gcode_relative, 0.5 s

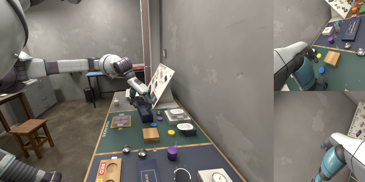R 713 -262 559, 85 52 -5, 50 -84 -21, 119, tips 21 -14 152, 30 130 154, 6 130 155. L 727 11 119, 1 -1 -100, -69 73 -1, 34, tips 24 -22 137, 23 -98 145, 8 -55 93. Camera 609 -574 438, 16 93 -34, 98 -20 -8

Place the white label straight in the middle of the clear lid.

T2 G91 G1 X66.0 Y-46.2 Z0.6 A0.0 B0.1 C-20.3 S29.6
T2 M100 (thumb) 0.1 -4.6 0.1
T2 M100 (index) 1.1 5.4 -1.5
T2 M100 (middle) 0.0 0.0 -1.6
